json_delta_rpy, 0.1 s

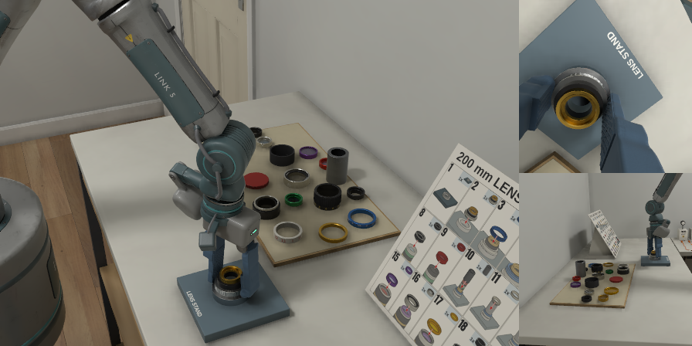R 424 -267 50, -7 8 -99, -56 82 10, 54. Base. Camera 172 -1038 757, 33 78 -53, 92 -40 0

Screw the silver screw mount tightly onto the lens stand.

{"arm": {"position": {"x": 5.5, "y": 1.1, "z": -0.1}, "rotation": {"roll": 0.0, "pitch": -0.1, "yaw": -12.5}, "grip": 0.46}}
